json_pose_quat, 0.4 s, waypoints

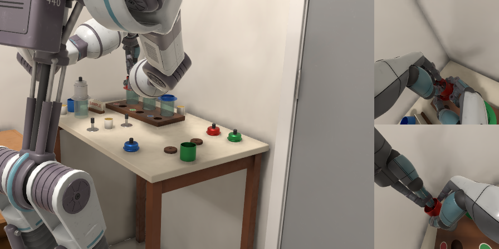R 856 433 116, 32 87 -37, 94 -35 0, 30, tips 21 21 153, 23 88 155, 9 56 79. L 853 440 166, 0 -2 -100, -71 -70 2, 14, tips 21 -41 153, 34 -76 155, 9 -76 154. Base. Camera -803 -813 581, 82 48 -30, 51 -86 4
{"right": {"position": [0.856, 0.433, 0.116], "rotation": [0.322, -0.680, -0.471, -0.460], "gripper": 0.030, "thumb": [0.021, 0.021, 0.153], "index": [0.023, 0.088, 0.155], "middle": [0.009, 0.056, 0.079]}, "left": {"position": [0.853, 0.440, 0.166], "rotation": [0.010, 0.922, -0.387, 0.003], "gripper": 0.014, "thumb": [0.021, -0.041, 0.153], "index": [0.034, -0.076, 0.155], "middle": [0.009, -0.076, 0.154]}, "base": [0.000, 0.000, 0.000]}

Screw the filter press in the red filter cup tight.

{"right": {"position": [0.856, 0.433, 0.114], "rotation": [0.320, -0.681, -0.473, -0.458], "gripper": 0.015, "thumb": [0.020, 0.035, 0.151], "index": [0.024, 0.075, 0.152]}, "left": {"position": [0.854, 0.438, 0.164], "rotation": [-0.002, 1.000, -0.004, -0.001], "thumb": [0.021, -0.040, 0.153], "middle": [0.009, -0.076, 0.155]}}
